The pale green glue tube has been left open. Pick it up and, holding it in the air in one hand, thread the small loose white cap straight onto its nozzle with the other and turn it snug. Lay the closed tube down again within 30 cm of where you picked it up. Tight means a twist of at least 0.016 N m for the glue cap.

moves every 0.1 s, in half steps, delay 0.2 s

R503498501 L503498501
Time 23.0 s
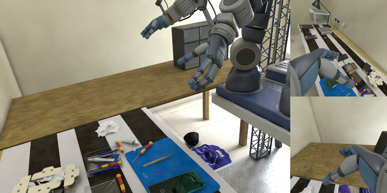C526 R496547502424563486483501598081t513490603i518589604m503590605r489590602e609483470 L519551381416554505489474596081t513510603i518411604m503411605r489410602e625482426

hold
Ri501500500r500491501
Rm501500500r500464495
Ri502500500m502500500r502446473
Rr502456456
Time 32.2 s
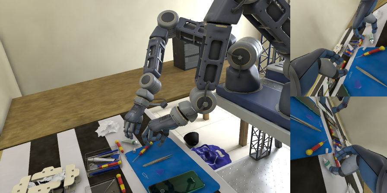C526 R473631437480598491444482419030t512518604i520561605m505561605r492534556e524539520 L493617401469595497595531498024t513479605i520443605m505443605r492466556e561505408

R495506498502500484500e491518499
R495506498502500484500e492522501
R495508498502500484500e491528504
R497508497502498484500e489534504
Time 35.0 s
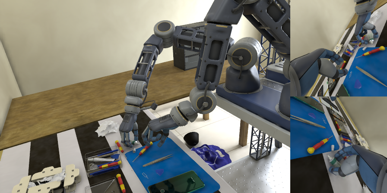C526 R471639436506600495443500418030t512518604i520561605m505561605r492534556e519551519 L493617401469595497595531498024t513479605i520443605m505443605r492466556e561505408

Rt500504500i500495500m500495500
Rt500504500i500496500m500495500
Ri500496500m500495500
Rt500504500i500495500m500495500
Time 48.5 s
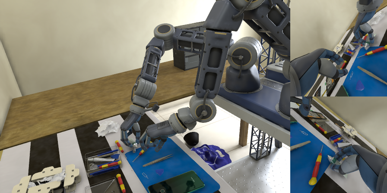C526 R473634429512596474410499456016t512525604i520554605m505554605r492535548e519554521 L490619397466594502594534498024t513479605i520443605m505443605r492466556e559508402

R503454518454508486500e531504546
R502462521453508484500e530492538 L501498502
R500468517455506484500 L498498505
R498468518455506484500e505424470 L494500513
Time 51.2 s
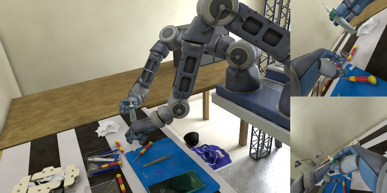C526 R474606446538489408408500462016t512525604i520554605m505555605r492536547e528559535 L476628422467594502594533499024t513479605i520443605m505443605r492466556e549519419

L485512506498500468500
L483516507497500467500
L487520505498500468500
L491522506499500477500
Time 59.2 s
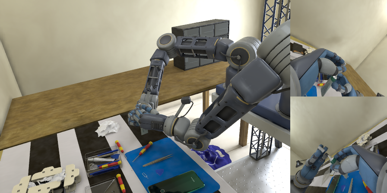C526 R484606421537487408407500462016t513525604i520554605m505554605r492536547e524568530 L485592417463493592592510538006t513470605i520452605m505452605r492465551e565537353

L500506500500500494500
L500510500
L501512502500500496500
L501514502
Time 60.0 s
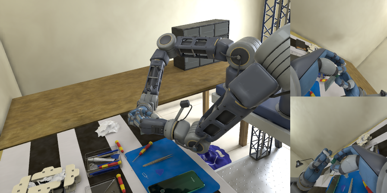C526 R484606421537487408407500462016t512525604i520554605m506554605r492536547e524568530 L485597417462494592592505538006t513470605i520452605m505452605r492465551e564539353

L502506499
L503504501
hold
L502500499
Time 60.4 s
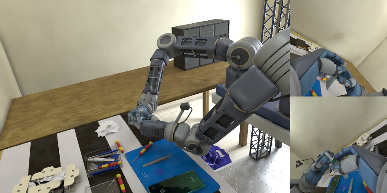C526 R484606421537487408407500463016t512525604i520554605m506554605r492536547e524568530 L485599417462494592592505538006t513470605i520452605m505452605r492465551e564541352

hold
hold
hold
hold
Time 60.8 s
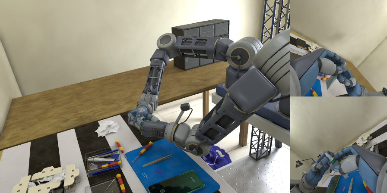C526 R484606421537487408407500463016t512525604i520554605m506554605r492536547e524568530 L485599417462494592592505538006t513470605i520452605m505452605r492465551e563541352

hold
L501498502
Lt499495498i499503499m501501499
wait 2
Lt500497500i500501500m500501500
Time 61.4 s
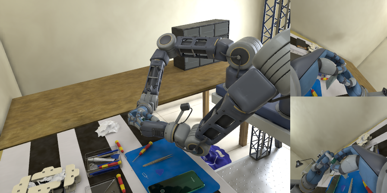C526 R484606421537487408407500463016t512525604i520554605m506554605r492536547e524568530 L485599417462494592592505538006t513470605i520452605m505452605r492465551e563541352

Lt501500500i501500500m499500500
Lt500502500i500497500m499498500
Lt500504500i500495500m500496500
Lt500507499i500493500m500493500r500500501
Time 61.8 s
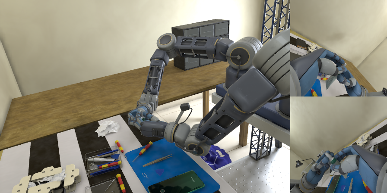C526 R484606421537487408407500462016t512525604i520554605m506554605r492536547e524568530 L485599417462494592592505538007t513471605i520452605m505452605r492465551e563541352

Lr500501503
Lt500503499
Lr500501503
L503498501495500498500t499499500
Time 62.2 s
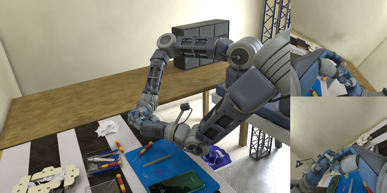C526 R484606421537487408407500462016t512525604i520554605m506554605r492536547e524568530 L485599417462494592592505538020t513478604i520445605m505445605r492466553e563541352

L503496501487498494500
R500498500501500504500m499497499 L503490501474490489500r500500501
R500496500501500508500 L505486502463480483500e508406557
R501496502500498511500 L509484507457468478500e503388589
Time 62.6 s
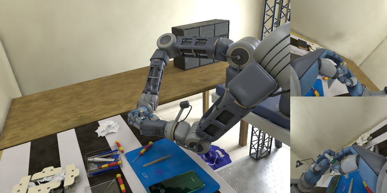C526 R484606421537488408407499462016t512525604i520554605m506554605r492536547e524568530 L485599417461502592592505539020t512477604i520445605m505444605r492466555e564539353

R499496503501498514500 L510484509459456478500e499388617
R498494501502500516500 L510486509463450476500e499402627
R498494501503500518500 L509488507469448476500
R499494503503500518500 L507488508475448475500
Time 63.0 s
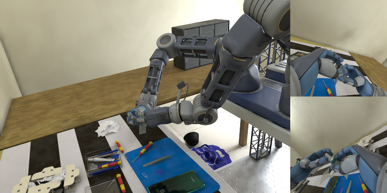C526 R484606421539492408408491462016t512525604i520554605m505554605r492536547e523568530 L486597418442535574580505560020t512477604i520445605m505444605r492466556e565517371

R501494502503500518500 L506490509481448475500
R499494503503500518500 L506492509487448473500
R498494501503500518500 L504494509493448471500
R500494500503500518500 L502494510498450468500
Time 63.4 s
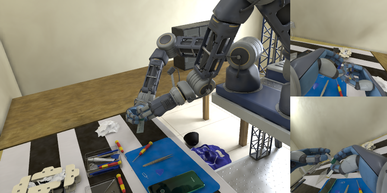C526 R484605421540499408410480461016t512525604i520554605m505554605r492536547e523567530 L487596418429557541553505585020t512477604i520445605m505444605r492466556e566503395

R500492500501500519500 L501494508504450468500e500496539
R499492503502498521500 L500494506512448465500e488508503
R499492503504498522500 L501498504517448463500e476520477
R501490502503500525500 L503498503530444467500
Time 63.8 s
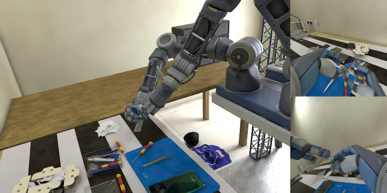C526 R483604421539506408414468461016t512525604i520554605m505554605r492536547e523567530 L487595419433573516519496598020t512477604i520445605m505444605r492466556e568499409

R501490502502500527500 L505498502542436475500e478524472
R499490503504500526500 L505496502551432486500
R498492501505498524500 L506498498552430496500
R500492500502498516500 L504498500552428501500
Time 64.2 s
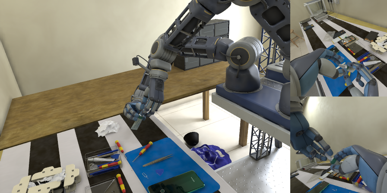C526 R482603422538516409421454459016t512525604i520554605m505554605r492536547e523566530 L487595420445583509473472592020t512477604i520445605m505444605r492466556e563503404

R502496499500500511500 L504500500551426499500e492516454
L504498499548434496500
L501498497543444494500
L502498499530460494500
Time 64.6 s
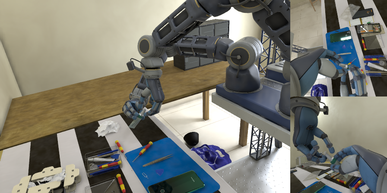C526 R482602422536522409427446458016t512525604i520554605m505554605r492536547e523565530 L488595420441580510433444549020t512477604i520445605m505444605r492466556e562506396

L502500499518476497500
L502498499508490499500
hold
L503498501500500500500
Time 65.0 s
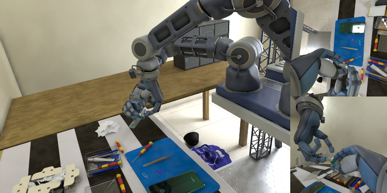C526 R482602422536522409427446458016t512525604i520554605m505554605r492536547e523566530 L488595420440580510423440519020t512477604i520445605m505444605r492466556e561509390

hold
L502498499501500502500t500496500i500504500m500504500
L504500499502500506500
L506502500503502507500t500496500i500504500
Lt500496500i500505500m500504500
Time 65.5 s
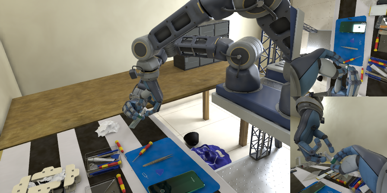C526 R482602422536521409427446458016t512525604i520554605m505554605r492536547e523566530 L488595420440579511423439518017t512475604i520446605m505446605r492466556e562509389

L502498499501500502500
Lt500497500i500505500m500504500
Lt500496500i500505500m500504500
Li500505500m500504500
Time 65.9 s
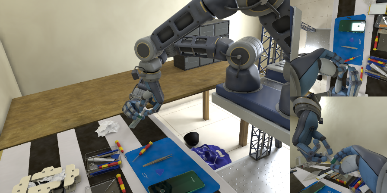C526 R482602422536521409427446458016t512525604i520554605m505554605r492536547e523566530 L488595420438577512425437518008t512471604i520452605m505450605r492466556e563508389

L503498501498504501500t500496500i499505500m500504500
L503498501486518503500t500499500i499501500m501500500
L502498499473534507500t501494498i499503499m500501499r500500499
L502500499454554510500t501491497i499504498m500503498r500500497
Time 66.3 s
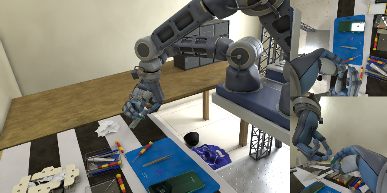C526 R482602422536521409427446458016t512525604i520554605m505554605r492536547e523566530 L488595420438577512425437520002t512469605i520455606m505454605r492466556e563508389

L502500499440572511500t501492497i499502498m500503498
L501498502435580511500t501493498i500500499m500502499
L503496501434580513500i500500499r500500498
L502498499434582513500t501494498i500499499r500500498
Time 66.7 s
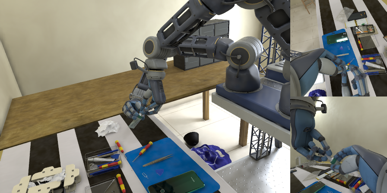C526 R482602422536521409427446458016t511525604i520553605m505554605r492536547e523566530 L488596420438577512450449570001t512469604i520458606m505454605r492466553e564504397

L502498499434582513500t501493498i500500499r500500498
L500498500434580513500t501492497i500500499r500500498e507494519
L501496502434580513500t501493498i500500499r500499498
Rt502508498m500498500 L501496502434582513500t502492498i500500499
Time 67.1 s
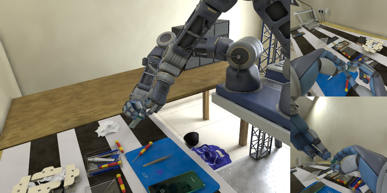C526 R482602422536521409427446458016t512525604i520553605m505554605r492536547e523566530 L488596420438578512508490599001t512469604i520458606m505454605r492466551e566501406

L500496500434582513500t501494498i500499499
L500498500436582513500i500500499r500499499e494506474
L501498502436582513500t501493498i500500499
L501498502434582513500i499500499m500503499
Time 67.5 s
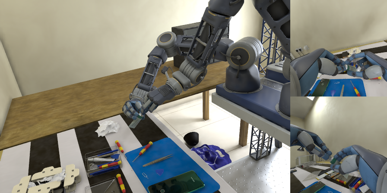C526 R482602422536521409427446458016t512526604i520554605m505554605r492536547e523566530 L488595420438578511560537571001t512469604i520458606m505454605r492465549e567501406

L503498501434582513500t501492497i499500499r500499499
L503498501436582513500i499500499
L501498502436582513500i500501499
L501498502436582513500
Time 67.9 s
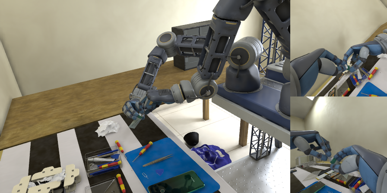C526 R482602422536521409427446458016t513526604i520554605m505554605r492536547e523566530 L488596420438578511578562501000t512469604i519457606m505454605r492464548e566502399

L502496499434584513500
L502498499436582513500
Rt499508498m500497499 L502498499438580512500
L503498501438578512500
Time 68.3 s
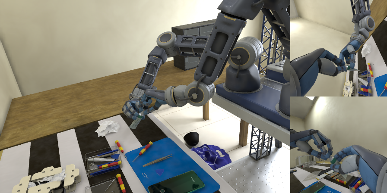C526 R482602422536521409427446458016t513526604i520554605m505554605r492536547e523566530 L488595420438577511551551431000t512468604i520458605m505454605r492464548e569501393

R503496501 L503498501438578512500
L503498501436580513500t501494498i500499499r500500499
L503498501434582511500t501493498i500500499m499503498
L503498501434582511500i500500499m499504498
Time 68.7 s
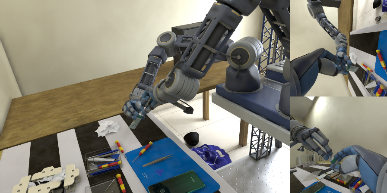C526 R482602422536521409427446458016t512526604i520554605m506554605r492536547e523566530 L488595420437577511497512401000t512468604i520458605m505454605r492464548e569501393

L503498501435580511500t501491498i500501499m500505498
L503500501445568509500
L503500501458550508500
L503498501476528505500
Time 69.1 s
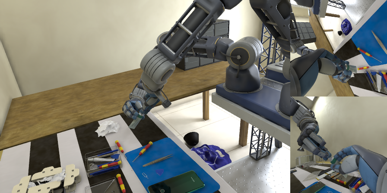C526 R482602422536521409427446458016t512526604i520554605m506554605r492536547e524565530 L488595420437577512444466425000t513468604i520458605m505454605r492464547e566501402

R502498499 L502498499490510502500
hold
L502498499500500500500
hold
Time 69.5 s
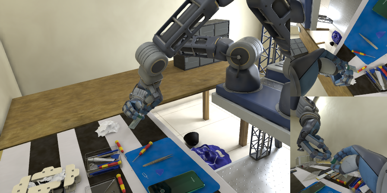C526 R482602422536521409427446458016t511526604i520554605m506555605r492536547e523566530 L488595420437577511433454442000t513468604i520458605m505454605r492464547e566501407

L503498501
Rt502507498
hold
hold
hold
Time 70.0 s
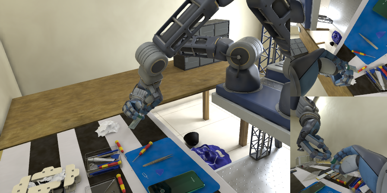C526 R482602422536521409427446458016t512526604i520554605m506554605r492536547e523566530 L488595420437577511433454442000t513468604i520458605m506454605r492464547e566501407

Rt501508498m499496499r500501500
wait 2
Lt500496499m500503499
Lt500499500i500499500m500501500
Lt500502500i500498501m500498500
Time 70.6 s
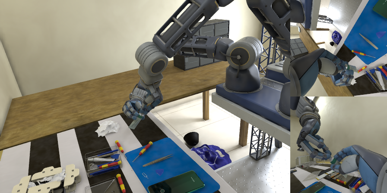C526 R482602422536521409427446458016t512526604i520553605m505554606r492536547e523566530 L488595420437577511433454442000t513468605i520458605m506454605r492464547e566501407

Lt500504500i501493502m500495500
Lt500509499i500487500m500490499r500501502
Li499485499m500490500r500502505
Lt500504500i499490498m500495500r500502506
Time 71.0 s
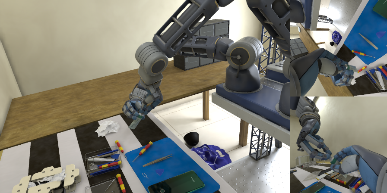C526 R482602422536521409427446458016t512526604i520553605m505554606r492536547e523566530 L488595420437577511433454442004t513470605i520456606m505452605r492464547e566501407

Li500496499m500500501r500501505
L502498499508492499500i500501500m500502500r500500504
L502498499522474496500t500499500r500500503
L502500499538452493500
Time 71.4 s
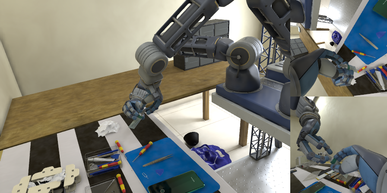C526 R482602422536521409427446458016t512526604i520553605m505554606r492536547e523566530 L488595420437577511433454442021t513477605i520444605m506444605r492466552e566501407

L504500500555432491500
L502498499565422489500
L502496499568418488500
L502498499568418488500
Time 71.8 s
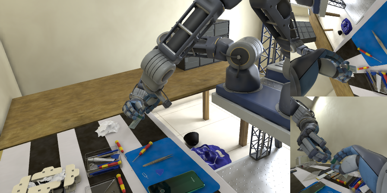C526 R482602422536521409427446458016t512526604i520553605m505554606r492536547e523566530 L488596420437577511455476414019t513476605i520445605m506445605r492466555e567501401

L502498499565420489500
L500496500562424488500
L501496502562424488500
L500498500563422490500
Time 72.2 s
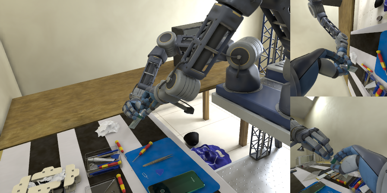C526 R482602422536521409427446458016t512526604i520553605m505554606r492536547e523566530 L488596420437577512513525404018t513476605i520445605m506445605r492466555e570501391

L499498498563420490500
L499498498565420489500
L501498497566418489500
L501498497566416487500
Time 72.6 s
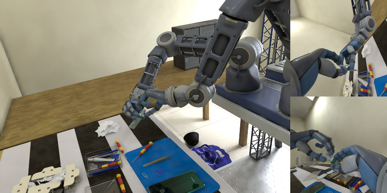C526 R482602422536521409427446458016t512526604i520553605m505554606r492537547e523566530 L488595420437577512562558447018t513476605i520445605m506445605r492466555e569502390

L501498497566416487500
L502498499568414488500
L502498499568414488500
L502498499568416488500
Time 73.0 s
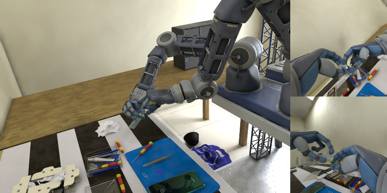C526 R482602422536521409427446458016t512526604i520553605m505554606r492536547e523566530 L488595420438577512578559522018t513476605i520445605m506445605r492466555e566502397

L501498497568416486500e500498517
L501498497568414486500
L502498499568414486500
Rm500496498 L503498501568416486500e493508488
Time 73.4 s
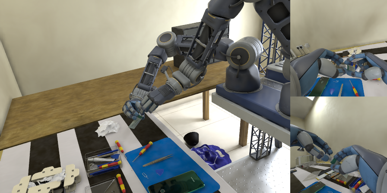C526 R482602422536521409427446458016t512526604i520553605m505554606r492536547e523566530 L488595420437577512546524585018t513476605i520445605m506445605r492466555e566502403

L504500499568416486500
L504500499566418487500
L504498500554434489500
L504498499538452493500
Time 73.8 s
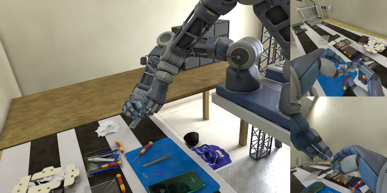C526 R482602422536521409427446458015t512526604i520553605m505554605r492536547e523566530 L488595420437577512486474596018t513476605i520445605m506445605r492466555e564503401

L502500499520474496500
hold
hold
L502498499500500500500
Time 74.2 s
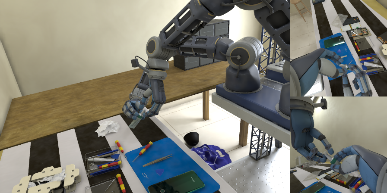C526 R482602422536521409427446458015t512526604i520553605m505554605r492536547e523566530 L488595420437577511452450572018t513476605i520445605m506445605r492466555e563505397

hold
Lt500495500i500504500m500505500
L504498499
Lt500495500i500504500m500505500
Lt500495500i500505500m500505500
L502498499t500495500m500505500
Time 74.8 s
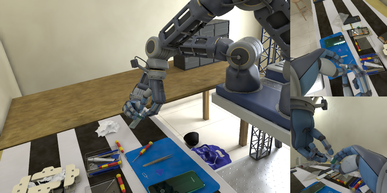C526 R482602422536521409427446458015t512526604i520553605m505554605r492537547e523566530 L488596420438577511451450572012t513473605i520448605m506448605r492466555e563505396

Lt500495500i500505500m500505500
Lt499500500i500505500m500502500
Lt500500499i500505500m500500499
L502500499498504501500t500494498i500501499m499503498
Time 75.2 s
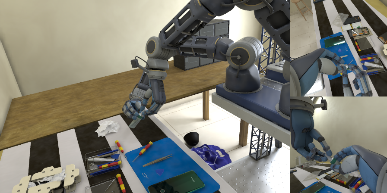C526 R482602422536521409427446458015t512526604i520553605m505554605r492537547e523566530 L488595420438577511451450572004t513469605i520452605m506453606r492466555e563505396

L502500499486518503500t501489497i499501499m499505498r500500498
L502498499473536507500t501491498i499500499m500504499
L503498501454558510500t501493498i499502499r500500497e505490524
L502498499438574512500
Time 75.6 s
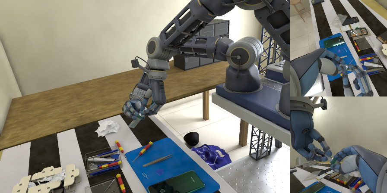C526 R482602422536521409427446458015t512526604i520553605m505554605r492537547e523566530 L488596419437577512456453576002t513468605i520454606m505454605r492466555e564505397

L500498500432582514500t499495498r500500498
L500496500432584514500
L501498502432584514500t499493498i499504499r500499498e501498504
L501498502432584514500t499492498
